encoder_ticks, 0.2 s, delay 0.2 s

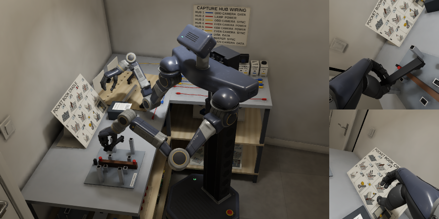R joints 80 39 6 98 61 -107 -36, 313 -563 227, 42 8 -90, 90 -18 40, 28, tips 15 25 125, 24 68 125, 7 68 126, -10 40 67, -21 39 60. L joints 1 71 -59 77 51 -74 -3, 539 -120 195, 20 6 -98, -44 90 -4, 15, tips 15 -31 124, 24 -61 126, 6 -62 125, -10 -43 56, -22 -42 51. Torso joints 559. Base. Camera 925 1011 1260, -44 -67 -60, -82 57 -5
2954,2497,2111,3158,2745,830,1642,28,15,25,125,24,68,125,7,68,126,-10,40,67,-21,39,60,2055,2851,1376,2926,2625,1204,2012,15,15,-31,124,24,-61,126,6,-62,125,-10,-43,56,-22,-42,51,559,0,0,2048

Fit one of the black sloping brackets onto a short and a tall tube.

3040,2544,2105,3121,2613,844,1594,28,15,25,125,24,68,125,7,68,126,-10,40,66,-21,39,60,2009,2882,1298,2898,2449,1188,2108,0,17,-50,118,22,-51,122,6,-55,122,-10,-43,55,-22,-42,51,558,0,0,2048
